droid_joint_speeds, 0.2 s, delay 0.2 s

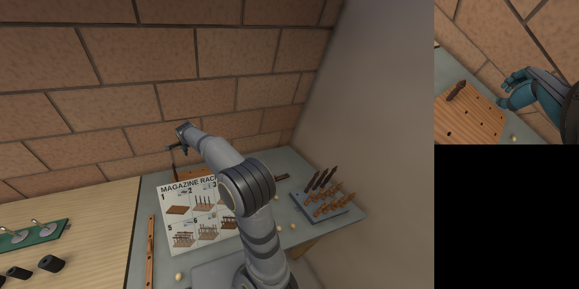R joints -20 19 -4 87 -15 36 25, 583 134 257, 5 0 -100, 100 1 5, 21, tips 13 25 104, 20 58 105, 5 58 105. Torso joints 574. Base. Camera 23 135 719, 76 -22 -61, -28 -96 0

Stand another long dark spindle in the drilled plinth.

[0.64, -0.21, 0.07, 0.21, 0.62, -0.02, -0.97, 0.65, 0.000, 0.000, 0.000, 0.000, 0.000, 0.000, 0.000, 0.000, 0.000, 0.000, 0.000, 0.000, 0.00]
